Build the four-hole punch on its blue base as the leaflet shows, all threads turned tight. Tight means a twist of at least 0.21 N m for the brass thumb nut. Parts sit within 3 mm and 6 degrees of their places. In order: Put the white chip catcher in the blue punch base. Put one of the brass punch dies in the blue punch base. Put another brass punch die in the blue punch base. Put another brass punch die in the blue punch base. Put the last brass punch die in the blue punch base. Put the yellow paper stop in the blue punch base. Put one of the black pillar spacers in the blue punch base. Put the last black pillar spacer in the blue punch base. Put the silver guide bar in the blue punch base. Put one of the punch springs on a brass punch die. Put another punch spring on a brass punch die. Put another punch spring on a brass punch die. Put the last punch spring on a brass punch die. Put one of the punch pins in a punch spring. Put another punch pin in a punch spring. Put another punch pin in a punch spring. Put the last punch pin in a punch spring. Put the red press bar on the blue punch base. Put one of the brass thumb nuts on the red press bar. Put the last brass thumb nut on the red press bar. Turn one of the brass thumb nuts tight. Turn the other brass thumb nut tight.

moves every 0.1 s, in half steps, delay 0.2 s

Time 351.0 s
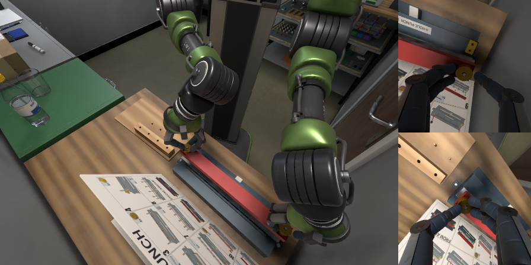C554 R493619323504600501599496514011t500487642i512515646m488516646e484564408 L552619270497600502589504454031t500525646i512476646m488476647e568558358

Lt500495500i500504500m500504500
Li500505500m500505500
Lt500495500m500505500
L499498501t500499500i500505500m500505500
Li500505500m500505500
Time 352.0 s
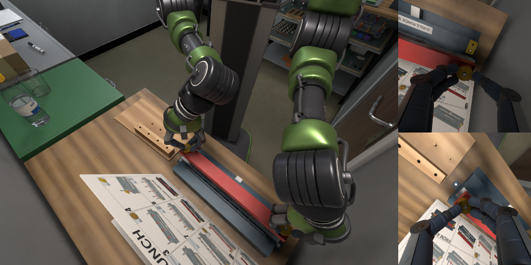C554 R493619323504600501599496514011t500487642i512515646m488516646e484564408 L552619270496600502589504454020t500520645i512482647m488483647e568558358

L500502503501504501500t500474485i500523489m500523489
L500502503501508501500t500473485i500524489
L500502503500512500500t500472484m500524488
L497502503500518500500
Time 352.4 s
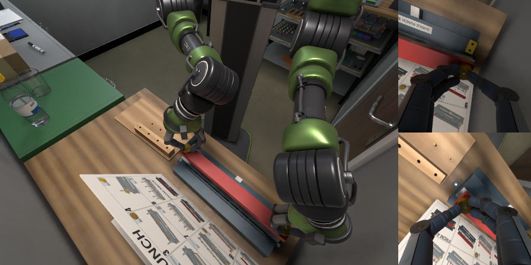C554 R493619323504600501599496514011t500487642i512515646m488516646e484564408 L553618269496600502589504454011t500513642i512484645m488485646e568558358

L497502503500524500500t500472483i500525488m500525488
L499502501500528500500
L500502503500530500500
L500502503500524500500
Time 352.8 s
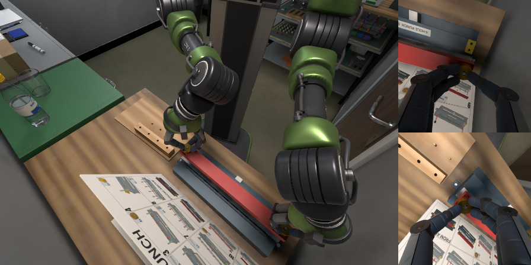C554 R493619323504600501599496514011t500487642i512515646m488516646e484564408 L553618269496600502585504447011t500513642i512484646m488485646e569558359

hold
hold
hold
hold
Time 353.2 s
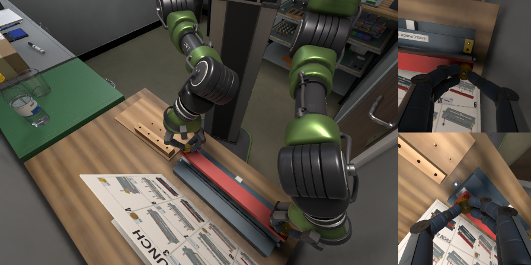C554 R493619323504600501599496514011t500487642i512515646m488516646e484564408 L552618269497600503577504437011t500513642i512484646m488485646e570559361

L500502503500506500500
L500502503500514500500
L499502501500522500500
L499502501500530500500
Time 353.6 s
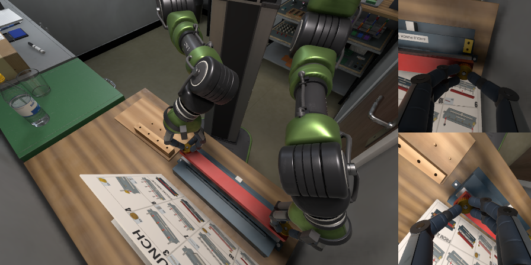C554 R493619323504600501599496514011t500487642i512515646m488516646e484564408 L552618269496600503576504435011t500513642i512484646m488485646e570559361

L499502501500532500500
L500502503500530500500
hold
hold
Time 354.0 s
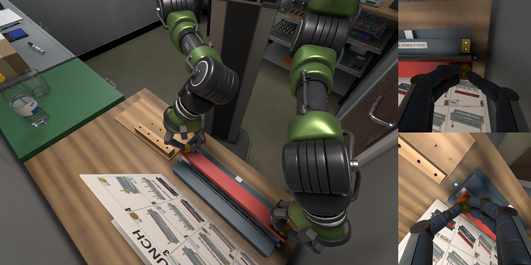C554 R493619323504600501599496514011t500487642i512515646m488516646e484564408 L552618269497600503565505424011t500513642i512484646m488485646e571560362

hold
hold
hold
L500502503500508500500
L500502503500514500500
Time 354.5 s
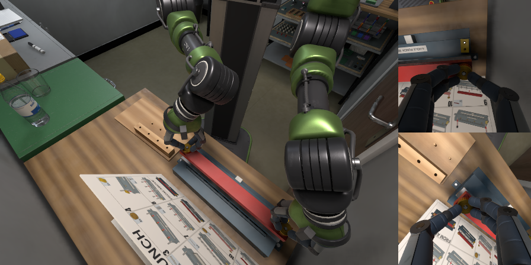C554 R493619323504600501599496514011t500487642i512515646m488516646e484564408 L552618269497600503561504421011t500513642i512484646m488485646e571560363

L500502503501524499500
L499502501501530499500
L499502501500532500500
L500502503500530500500
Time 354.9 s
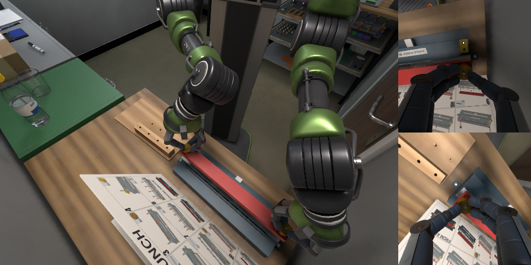C554 R493619323504600501599496514011t500487642i512515646m488516646e484564408 L552618269497600504554505416011t500513642i512484646m488485646e571561364

hold
hold
hold
hold
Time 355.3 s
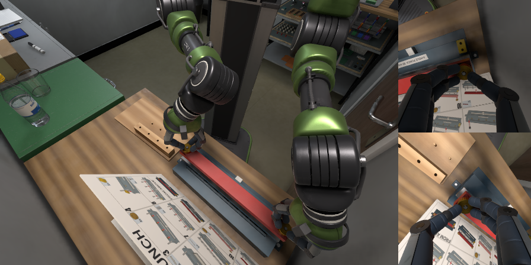C554 R493619323504600501599496514011t500487642i512515646m488516646e484564408 L552618269498600504542505409011t500513642i512484646m488485646e572561365

hold
Rt500523487i500479490m500478490 Lt500475486i500522490m500521490
Rt500508496i500493496m500492496 Lt500492496i500508496m500507496
Rt500488502i500511500m500509500 Lt500512502i500490500m500489500
Rt500480503i500517501m500516501 Lt500520503i500484501m500483501
Rt500477504i500520502m500518502 Lt500523504i500482502m500480502
Rt500483502i500512501m500512501 L499500501500502500500t500518502i500488501m500488501
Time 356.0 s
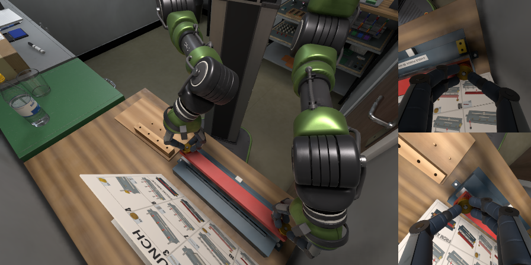C554 R493619323504600501599496514012t500487642i512516645m488517645e484564408 L552619269498600504541505409012t500513642i512484645m488485645e572561365

Rt500495501i500504500m500504500 Lt500506500i500496500m500496500
L500496503t500499500
Rt500502500
R500498503
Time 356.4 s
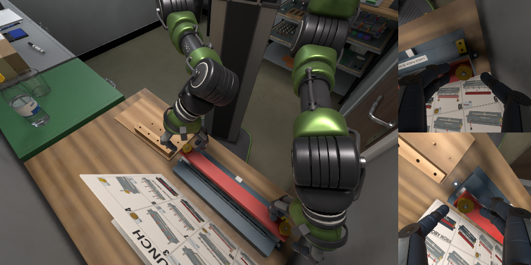C554 R493619323504600501599496513051t500465646i512533646m488533647e484564408 L552619269498600504540505409051t500536645i512467647m488468647e572561366

R500488503t500501500 L500488503
R500468503 L500470503
R506446509500494500500 L504446507500494500500
R514426517500482500500 L514424517500482500500
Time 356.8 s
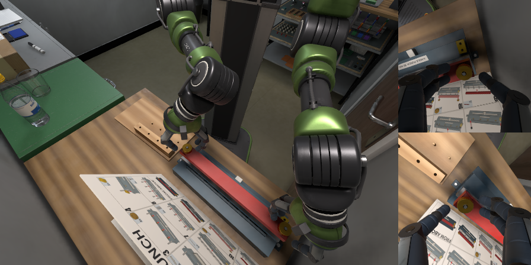C554 R493618323504600501599496513049t500466646i512533646m488533646e484564408 L552618269498600504540505409048t500533646i512468646m488468647e573561366

R522416529500470500500 L524414530500470500500
R531416537500462500500 L532416539500462500500
R536422543500456500500 L536422543500456500500
R538428544500454500500 L538426544500454500500
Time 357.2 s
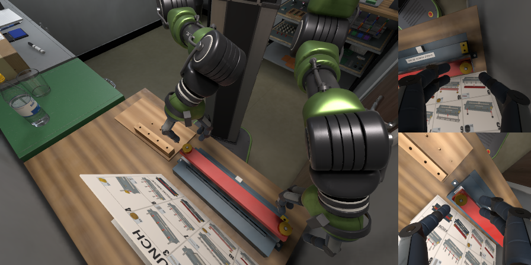C554 R495608325504600501598496521049t500467646i512533646m488533646e484564410 L554608271498600504547505412048t500533646i512468646m488468647e573562367

R533436540500458500500 L533434540501456499500
R526446533500464500500 L526446533501464499500
R518462524500476500500 L520464523501476499500
R511478514500486500500 L510480513
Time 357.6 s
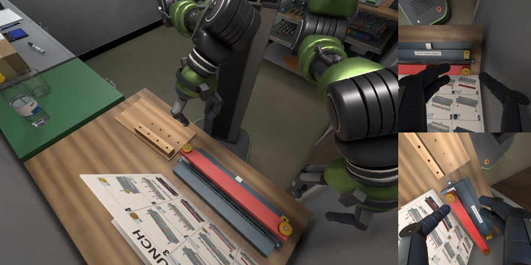C554 R502595332504600502589496546049t500467646i512533646m488533646e484565415 L561595278496600503569505428048t500533646i512468646m488468647e574563369

L504490507
L500496503500498500500
hold
hold
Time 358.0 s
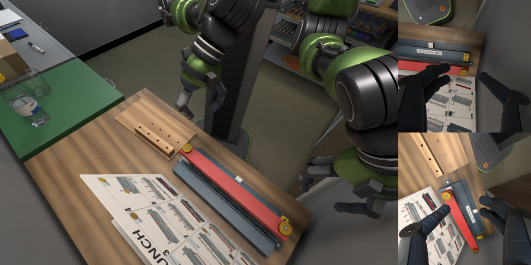C554 R503591334503600502584496553049t500467646i512533646m488533646e484566416 L562592280497600503575505434048t500533646i512468646m488468647e574563369

hold
hold
hold
R499500501 L500498503
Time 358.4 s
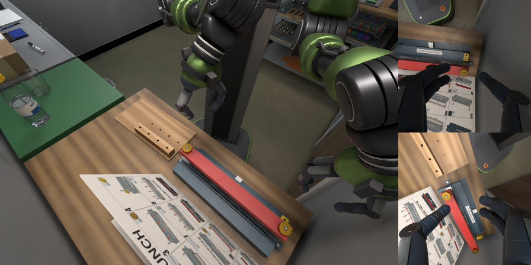C554 R503591334503600502584496554049t500467646i512533646m488533646e484566416 L562592280496600503575505434048t500533646i512468646m488468647e574563369

hold
hold
hold
hold
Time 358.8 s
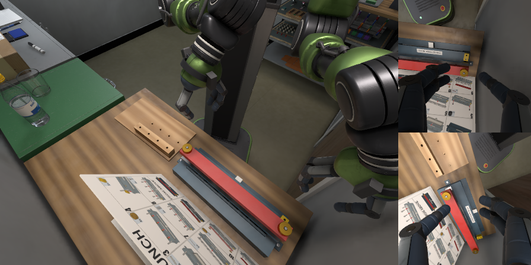C554 R503591334503600502584496553049t500467646i512533646m488533646e484566416 L562592280496600503575505434048t500533646i512468646m488468647e574563369

done
